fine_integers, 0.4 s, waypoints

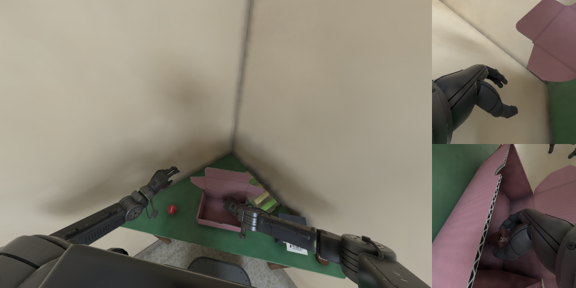R 394 -15 23, 34 -13 -93, 35 94 0, 36, tips 12 13 104, 20 61 105, 5 62 105, -8 34 50, -18 34 45. L 431 272 181, 74 -23 -64, -53 39 -75, 50, tips 13 -8 104, 20 -70 105, 6 -71 105, -8 -34 55, -18 -33 50. Base. Camera 131 16 770, 67 13 -73, 19 -98 0
39389,-1549,2317,4985,27322,-916,3576,1227,1332,10426,1995,6096,10515,535,6239,10507,-812,3447,4999,-1773,3391,4517,43052,27185,18128,-12150,20853,-8359,5004,1282,-777,10434,2014,-7007,10540,555,-7076,10531,-849,-3377,5513,-1762,-3261,4974,0,0,0

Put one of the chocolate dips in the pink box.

39379,-1589,2360,4989,27322,-921,3557,1227,1232,10426,1996,6100,10516,535,6243,10511,-822,3464,4987,-1736,3391,4505,43039,27168,18134,-12146,20851,-8360,5025,1288,-786,10436,2010,-6979,10540,553,-7092,10534,-854,-3384,5510,-1743,-3265,4947,0,-3,0
